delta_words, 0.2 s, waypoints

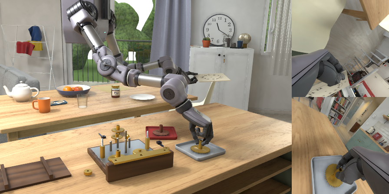R 213 410 1024, 4 100 1, 98 -3 -21, 6, tips 14 38 124, 21 59 125, 5 58 125, -11 40 62, -27 37 57. L 342 303 1921, 91 -22 35, -21 -97 -8, 0, tips 15 -40 124, 21 -52 125, 5 -53 125, -11 -54 121, -29 -53 108. Base. Camera 1301, 1 23 97, 100 -2 0

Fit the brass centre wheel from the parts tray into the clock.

R right 1 up 2 tipaway 0 close 6t502513495i499492497m500494497r500501496l500500498 L up 1 tipaway 0t512451464i497529482m500513493r500506498l499502500 B500500500
